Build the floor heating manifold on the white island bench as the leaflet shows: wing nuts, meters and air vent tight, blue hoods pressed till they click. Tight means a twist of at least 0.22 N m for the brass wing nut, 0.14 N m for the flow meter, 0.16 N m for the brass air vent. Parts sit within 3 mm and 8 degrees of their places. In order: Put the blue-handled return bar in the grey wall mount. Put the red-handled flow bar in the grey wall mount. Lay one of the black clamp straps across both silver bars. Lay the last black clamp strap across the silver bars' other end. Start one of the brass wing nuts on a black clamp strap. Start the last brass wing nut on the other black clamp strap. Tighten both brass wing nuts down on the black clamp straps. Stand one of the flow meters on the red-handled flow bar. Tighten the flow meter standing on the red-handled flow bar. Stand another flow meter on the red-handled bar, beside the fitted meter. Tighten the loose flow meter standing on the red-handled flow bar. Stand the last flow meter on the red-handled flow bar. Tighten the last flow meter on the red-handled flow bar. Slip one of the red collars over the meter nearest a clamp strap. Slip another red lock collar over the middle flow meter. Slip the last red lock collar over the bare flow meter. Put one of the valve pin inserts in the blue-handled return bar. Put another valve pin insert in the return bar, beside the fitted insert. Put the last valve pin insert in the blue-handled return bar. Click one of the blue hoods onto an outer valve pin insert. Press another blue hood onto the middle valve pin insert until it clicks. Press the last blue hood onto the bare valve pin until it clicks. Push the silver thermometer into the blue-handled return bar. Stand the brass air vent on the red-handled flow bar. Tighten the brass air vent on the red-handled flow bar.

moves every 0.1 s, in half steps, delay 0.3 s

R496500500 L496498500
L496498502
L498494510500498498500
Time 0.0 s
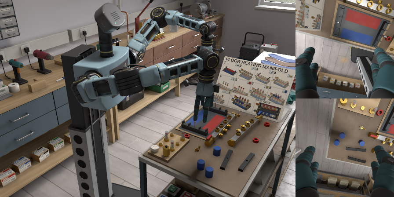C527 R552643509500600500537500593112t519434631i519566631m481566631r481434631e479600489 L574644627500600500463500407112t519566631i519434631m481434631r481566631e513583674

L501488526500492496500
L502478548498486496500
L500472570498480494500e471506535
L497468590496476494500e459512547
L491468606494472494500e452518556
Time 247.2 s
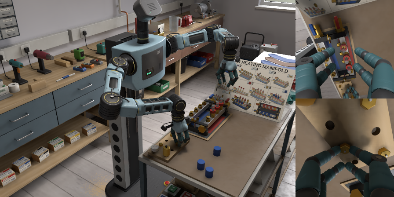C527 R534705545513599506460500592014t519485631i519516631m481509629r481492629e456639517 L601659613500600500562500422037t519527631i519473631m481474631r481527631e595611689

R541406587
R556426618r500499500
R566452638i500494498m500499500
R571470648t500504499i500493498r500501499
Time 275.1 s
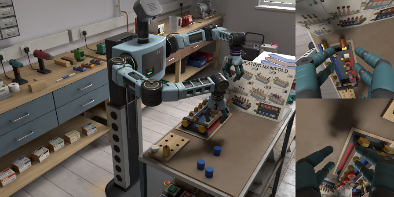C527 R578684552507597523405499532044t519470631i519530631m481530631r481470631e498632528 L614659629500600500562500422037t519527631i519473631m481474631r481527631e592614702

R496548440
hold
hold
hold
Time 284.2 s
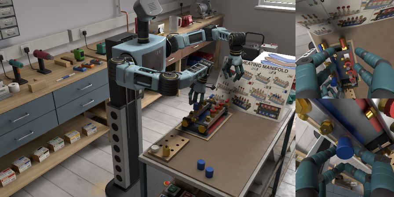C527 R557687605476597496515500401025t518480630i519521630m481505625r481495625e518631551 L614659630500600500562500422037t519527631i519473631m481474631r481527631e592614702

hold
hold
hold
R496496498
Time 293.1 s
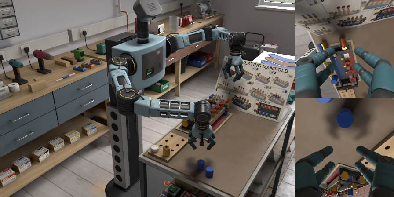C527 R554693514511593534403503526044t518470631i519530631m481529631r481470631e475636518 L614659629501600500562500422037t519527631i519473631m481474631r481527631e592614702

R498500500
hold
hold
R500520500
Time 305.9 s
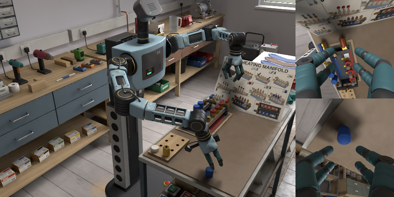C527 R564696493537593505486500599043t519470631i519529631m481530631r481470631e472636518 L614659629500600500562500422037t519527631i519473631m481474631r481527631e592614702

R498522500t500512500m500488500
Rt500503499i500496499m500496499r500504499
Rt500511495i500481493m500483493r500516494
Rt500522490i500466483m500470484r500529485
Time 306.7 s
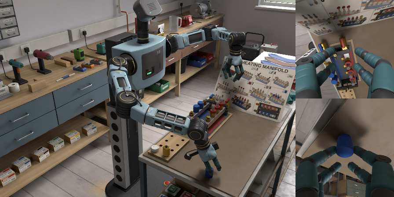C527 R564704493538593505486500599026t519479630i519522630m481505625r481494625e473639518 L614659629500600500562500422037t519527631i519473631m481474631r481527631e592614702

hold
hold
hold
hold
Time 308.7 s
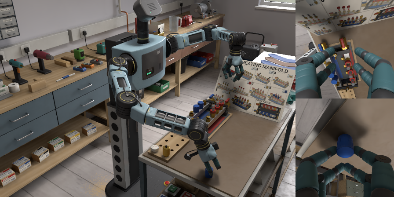C527 R564704493537593505486500599025t519480630i519521630m481504625r481494626e473639518 L614659629500600500562500422037t519527631i519473631m481474631r481527631e592614702

hold
hold
hold
Rt500527488i500457474m500478485r500523484
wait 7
R501474524500498500500
R504446550
R509426590502496500500t499525490i500460477m500481487r500520487
R512422624502494500500t499526489i500459475m500479486r500521486
R515430650502490500500t500528488i500458474m500478485r500523485
R517438662502490500500e508474498
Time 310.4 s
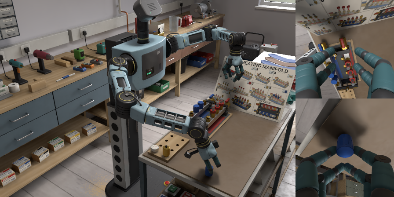C527 R564700497537593506485500599026t519480630i519521630m481504625r481494626e471637517 L614659629500600500562500422037t519527631i519473631m481474631r481527631e592614702

R517448668502490500500
R517454670502490500500
R517458672502488498500
R518464674502488498500
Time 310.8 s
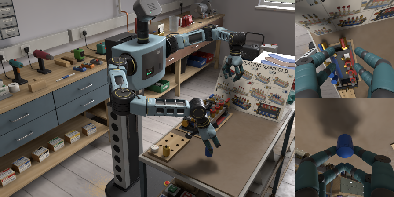C527 R567689519537592507481500598025t519480630i519521630m481504625r481494626e470633517 L614659629500600500562500422037t519527631i519473631m481474631r481527631e592615702

R518466674502488498500
R518470674502490500500t500525490i500461478m500481488r500519488
R518474674502490500500t500527488i500458474m500478485r500522485
R518476674502490498500t500522491i500464481m500485491r500516490e593488543
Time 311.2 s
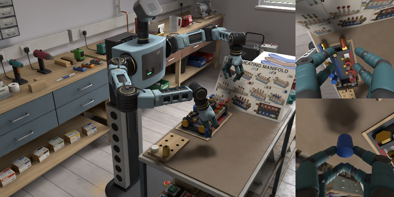C527 R570683546538592510475500597025t519480630i519521630m481504625r481494626e478631518 L614659629500600500562500422037t519527631i519473631m481474631r481527631e592615702

R518478674502490498500t500517495i500472488m500492496r500508496
R518482674502488498500t500519493i500469485m500489494r500512494
R518484674502488498500t500522491i500465482m500485491r500516491
R518488674502490498500t500525489i500462479m500482488r500519488
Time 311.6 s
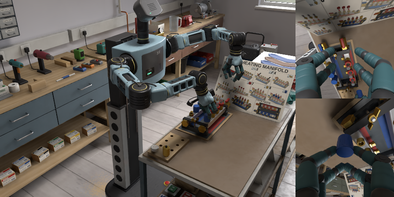C527 R574679574537592512470500596026t519479630i519521630m481505625r481494626e492629525 L614659629500600500562500422037t519527631i519473631m481474631r481527631e592614702

R518494674502490498500t500527488i500460476m500479486r500521486
R515500668502490498500
R513512646502492496500
R510520616502492496500
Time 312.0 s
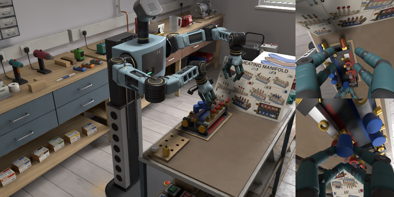C527 R577677601537592514465499594026t519479631i519521630m481505625r481494626e509629538 L614659629500600500562500422037t519527631i519473631m481474631r481527631e592614702

R504518574
hold
Rt500526489i500461477m500481487r500520487
Rt500521492i500467484m500487493r500513492
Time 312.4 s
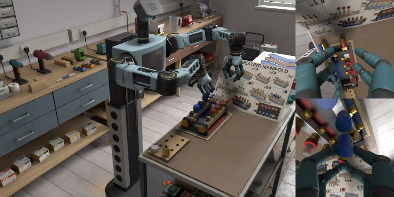C527 R580679624537591516461499592026t519479631i519521630m481504625r481494626e518630552 L614659630500600500562500422037t519527631i519473631m481474631r481527631e592614702

Rt500515495i500476490m500495498r500505497
Rt499512497i500480493m500499500r500501500
Rr500502499
hold
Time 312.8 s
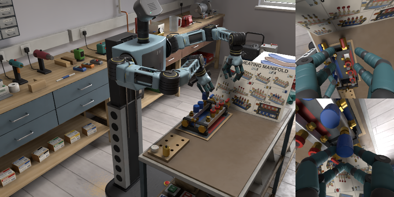C527 R580680627537591517460499592026t519479631i519521630m481505626r481494626e519630553 L614659629500600500562500422037t519527631i519473631m481474631r481527631e592614702

R496500498
hold
Rt501512496i500481493m500499499r500502499
R498498498
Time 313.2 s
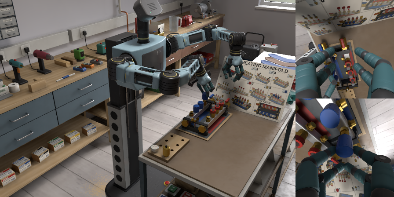C527 R580680627537591517460499592027t518478631i519521630m481506626r481493627e519630552 L614659630500600500562500422037t519527631i519473631m481474631r481527631e592614702

Rr500501499
hold
Rr500502499
R496502500500500502500m500498499
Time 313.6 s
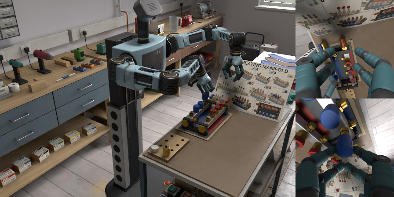C527 R580680627537591517460499592027t519479631i519521630m481506626r481493627e519630552 L614659630500600500562500422037t519527631i519473631m481474631r481527631e592614702

R496510500498500502500
R496516500498500504500
R498520498
R498520498
R496520500
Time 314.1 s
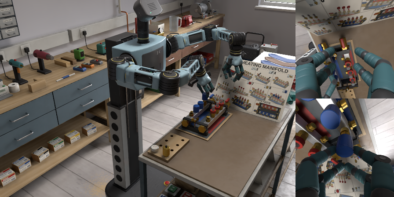C527 R580681627536592517460499592027t519479631i519521630m481506626r481492626e519631553 L614659629500600500562500422037t519527631i519473631m481474631r481527631e592614702

R496518500
R498512500
hold
R498502500
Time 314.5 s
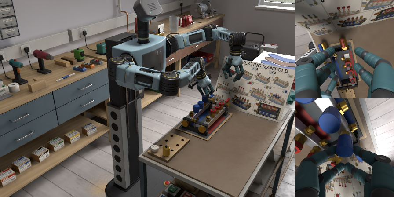C527 R580684627535592517460499592027t519479631i519521630m481506626r481492626e519632553 L614659629500600500562500422037t519527631i519473631m481474631r481527631e592614702

R496502500
R494502500
hold
R496502498
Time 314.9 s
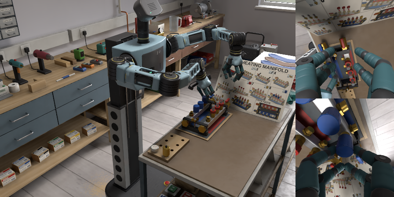C527 R580685627536592516460499592027t519479631i519521630m481506626r481492626e519633553 L614659630500600500562500422037t519527631i519473631m481474631r481527631e592614702

hold
R498502498
R498502500
hold
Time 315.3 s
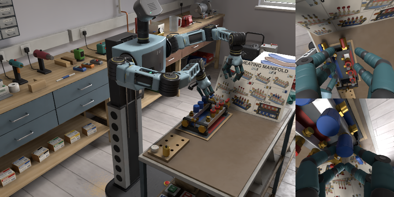C527 R580686627536592517460499592027t519479631i519521630m481506626r481492626e519633553 L614659630500600500562500422037t519527631i519473631m481474631r481527631e592614702

hold
hold
R496506500
R496512500
R496518498e502502504
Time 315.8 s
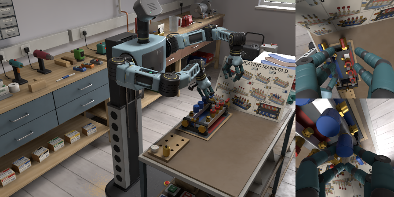C527 R580686627536592516460499592027t519479631i519521630m481506626r481492626e519633553 L614659630500600500562500422037t519527631i519473631m481474631r481527631e592614702

R498520498
R498518498
R498518498
Rt500515495i500476491m500494497r500507497
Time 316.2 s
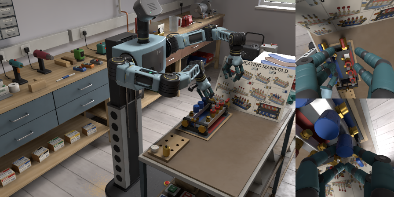C527 R580689627536592517460499592027t519479631i519522630m481506626r481492626e519634553 L614659630500600500562500422037t519527631i519473631m481474631r481527631e592614702

R498514498t500518493i500471487m500489494r500511494
Rt500521491i500466483m500485491r500516491
Rt500524490i500462480m500482489r500518489
Rt500526488i500459476m500479486r500522486
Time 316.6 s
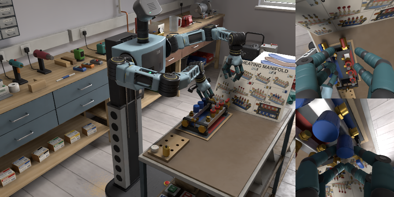C527 R580689627535592516460499592026t518480630i519522630m481505625r481494626e519634554 L614659630500600500562500422037t519527631i519473631m481474631r481527631e592614702

Rt500527487i500457473m500477484r500523484
R498508498
R498502498i500458474
R498498498
R498494498
R498492498
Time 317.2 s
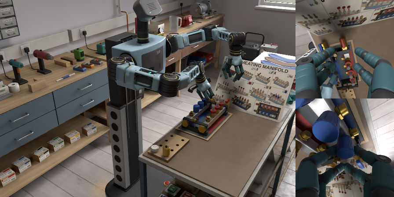C527 R580689627535592516460499592025t518480630i519522630m481504625r481494626e519634554 L614659630500600500562500422037t519527631i519473631m481474631r481527631e592614702

hold
hold
hold
R496496498t500514495i500476490m500488493r500512493
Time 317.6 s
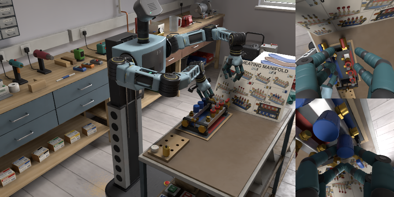C527 R580689627535592517460499592025t519480630i519522630m481504625r481494626e519634553 L614659630500600500562500422037t519527631i519473631m481474631r481527631e592614702

R496498498t499500500i500500499m500499500r500499500
Rt500498500i500502500m500502500r500498500
Rt500496500i500504500m500504500r500496500
Rt500492500i500506500m500514502r500488502
R498500500t500492501i500507500m500517504r500484504
Rt500496501i500504500m500517504r500485504
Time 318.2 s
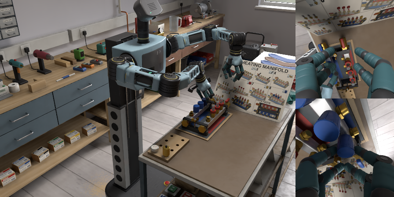C527 R580689626536592517460499592031t518478630i519525631m481507626r481491626e519634553 L614659629500600500562500422037t519527631i519473631m481474631r481527631e592614702

Ri500500501m500512504r500489503
Ri500498500m500508502r500493501
Rr500496501
R492482494498500500500i500499500
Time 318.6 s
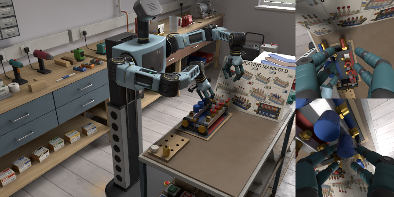C527 R580689626536592517460499592043t518471631i519530631m481524630r481476630e519634553 L614659630500600500562500422037t519527631i519473631m481474631r481527631e592614702

R481454483498498500500
R461438455494494504500t500503500i500496500m500496500r500504500
R431440420492488506500t500511497i500484496m500484496r500516496
R408458389488484510500t500504499i500494499m500494499r500506499
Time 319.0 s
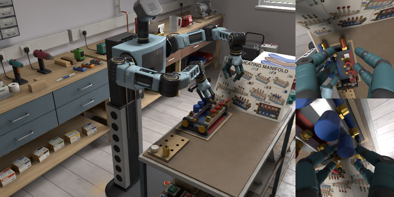C527 R579687626535592516460500591041t518472631i519529631m481528631r481472631e519632553 L614659630500600500562500422037t519527631i519473631m481474631r481527631e592614702

R394476371486480512500t500512497i500482495m500482495r500518495
R386492366486480514500t500496502i500506502m500507502r500493502
R384502364486480514500
R384510366486480514500i500510503m500511503e375488408
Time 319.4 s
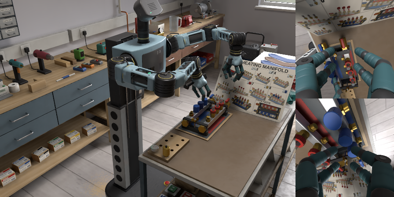C527 R568679611531594514453503588023t518479629i519519629m481518629r481483629e510628539 L614659629500600500562500422037t519527631i519473631m481474631r481527631e592614702

R386516364487478516500r500494501
R386520366487478516500
R386524366489478516500
R384528366489478516500
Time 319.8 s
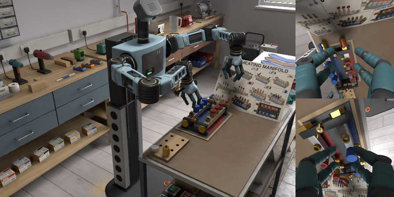C527 R550680590524597510443505582033t518475631i519524631m481524631r481476631e490627523 L614659629500600500562500422037t519527631i519473631m481474631r481527631e592614702

R384530366489480516500
R384534366489480516500
R386536368491480516500
R386538368491478516500
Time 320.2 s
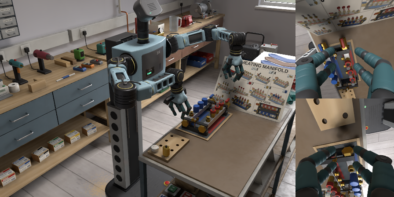C527 R532684568515599507434505575033t518475631i519525631m481525631r481475631e465627516 L614659629500600500562500422037t519527631i519473631m481474631r481527631e592615702

R388538369491478516500
R394536377491480516500
R409534395492484514500
R432526424494488510500
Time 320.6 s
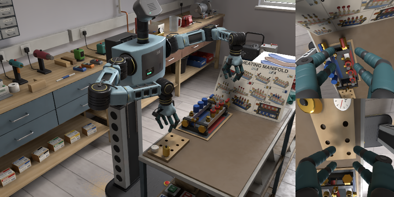C527 R515690547507600503425503566033t518475631i519525631m481525631r481475631e440628518 L614659629500600500562500422037t519527631i519473631m481474631r481527631e592615702

R459516455
hold
R492502494498498502500
hold
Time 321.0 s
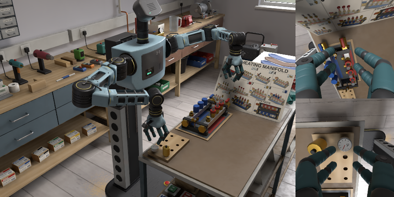C527 R503695533501600501420500560033t518475631i519525631m481525631r481475631e427627522 L614659629500600500562500422037t519527631i519473631m481474631r481527631e592615702

R498498500
hold
R500502500
R500520502498500502500
R502540502
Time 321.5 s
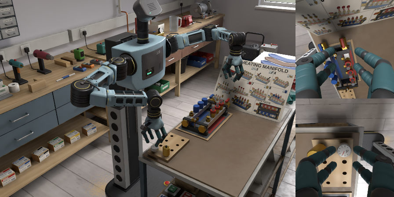C527 R502695532500600500420500560033t518475631i519525631m481525631r481475631e427627523 L614659629500600500562500422037t519527631i519473631m481474631r481527631e592615702

R502552502
R500550502t500506500i500495500m500495500r500506500
R498536502r500510500
R498520500t500506500i500495500m500495500r500505500
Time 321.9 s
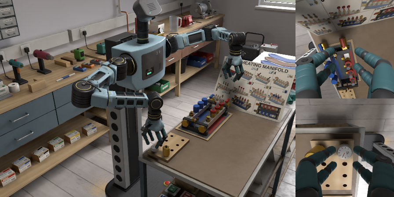C527 R502700532499600500420500560033t518475631i519525631m481525631r481475631e429628522 L614659629500600500562500422037t519527631i519473631m481474631r481527631e592615702

R498510502t500506500i500495500m500495500r500505500
Ri500495500m500495500r500503500
Rt500503499i500495499m500496499r500505499
Rt500507497i500489496m500489496r500512496
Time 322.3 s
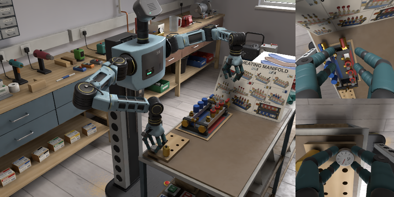C527 R502705532499600500420500560021t518482631i519519631m481520631r481482631e430629521 L614659629500600500562500422037t519527631i519473631m481474631r481527631e592614702

Rt500511494i500482492m500482492r500518492
Rt500511495i500484493m500483493r500517493
Rt500508497i500486494m500486494r500514494
Rt500506498i500488495m500488495r500512495
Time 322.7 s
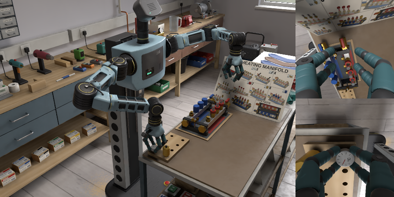C527 R502705532499600500420500560015t518485630i519516631m481516630r481485631e430629521 L614659629500600500562500422037t519527631i519473631m481474631r481527631e592615702

hold
hold
hold
hold
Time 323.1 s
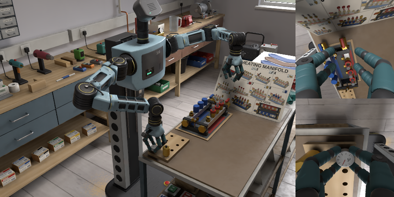C527 R502705532499600500420500560014t519486630i519516630m481516630r481485630e430629521 L614659629500600500562500422037t519527631i519473631m481474631r481527631e592615702

R500458504
R506420512
R529396541e530480487
R558398576t500508497i500486494m500486494r500515494e575482470
R588420609t500509496i500484493m500484493r500517492e633486460
R604444629t500511496i500482492m500482492r500519492e671488463
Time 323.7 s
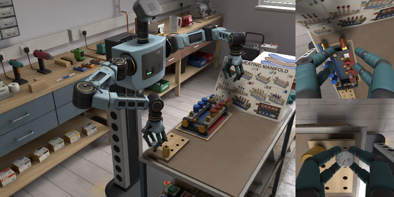C527 R504696534500600499420500560014t519486630i519516630m481516630r481485630e429628521 L614659629500600500562500422037t519527631i519473631m481474631r481527631e592614702

R614466638e695488476
R615480644
R615490648t499510496
R615496650
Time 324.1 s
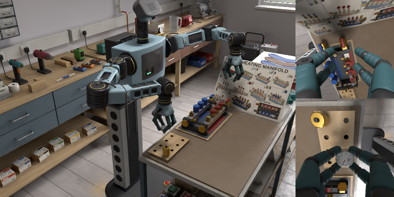C527 R519685552499600499420500560013t519486630i519515630m481516630r481486630e452626515 L614659629501600500562500422037t519527631i519473631m481474631r481527631e592614702

R617500650
R615502648
R602504633
R582504611
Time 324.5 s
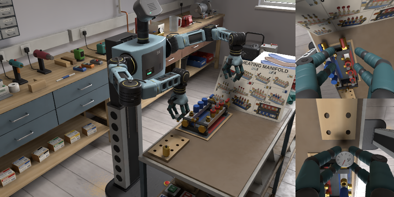C527 R538684574498600499420499560013t519486630i519515630m481516630r481486630e485626521 L614659629501600500562500422037t519527631i519473631m481474631r481527631e592614702

R552504574
hold
hold
Rt499507497i501485494m501485494r501516493
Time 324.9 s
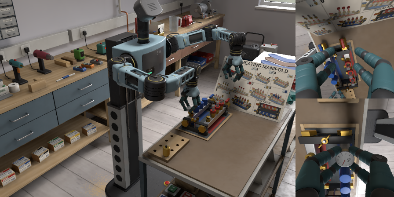C527 R552685593498600499420499560013t519486630i519515630m481516630r481486630e505627534 L614659630500600500562500422037t519527631i519473631m481474631r481527631e592614702

Rt499505499i501488496m501488496r501513495
Ri501488496m501488496r501513495
R498502502i501488495m501488495
R498508500500502498500i501488495m501487495r501513494
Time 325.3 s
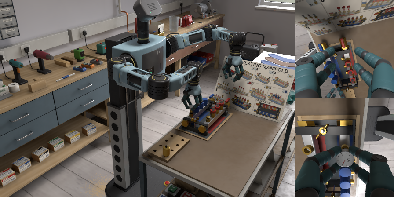C527 R554685594499600500420500560013t519486630i519515630m481516630r481485630e506627535 L614659629500600500562500422037t519527631i519473631m481474631r481527631e592614702

R496514498
R496518498i501489496m501488496r501512495
R496516498
hold
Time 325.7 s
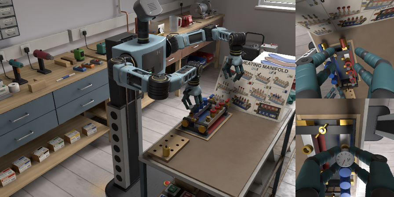C527 R554686595500600500420500560014t519485631i519515630m481516630r481485630e506628535 L614659630500600500562500422037t519527631i519473631m481474631r481527631e592614702

R498504500
hold
hold
hold
